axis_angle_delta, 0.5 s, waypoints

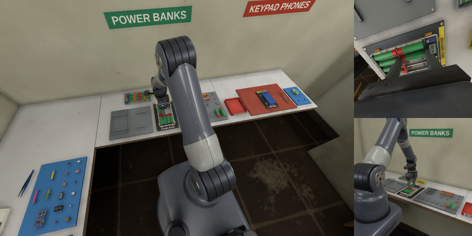R 551 51 821, 0 0 -100, 99 -11 0, 64. Base. Camera 9 132 1525, 53 -17 -83, -31 -95 0

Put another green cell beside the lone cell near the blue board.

position: 0.0 0.0 -0.1; rotation: -0.48 0.87 -0.04 0.1; gripper: 7.9
base: 0.0 0.0 0.0
